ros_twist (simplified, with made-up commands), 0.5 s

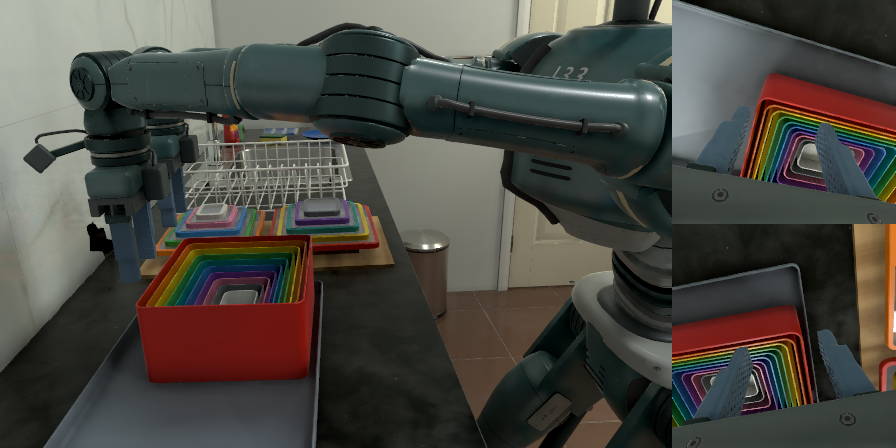R 622 -125 161, -1 -1 -100, 2 -100 1, 58. L 619 62 161, -1 0 -100, 2 -100 0, 57. Base. Camera 390 679 415, -1 -94 -33, -100 3 -3

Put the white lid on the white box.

right_twist: {linear: {x: 0.000, y: 0.000, z: 0.000}, angular: {x: 0.00, y: 0.00, z: 0.00}}
right_gripper: {position: 0.058}
left_twist: {linear: {x: 0.000, y: 0.000, z: 0.000}, angular: {x: 0.00, y: 0.00, z: 0.00}}
left_gripper: {position: 0.057}
cmd_vel: {linear: {x: 0.000, y: -0.044}, angular: {z: 0.000}}
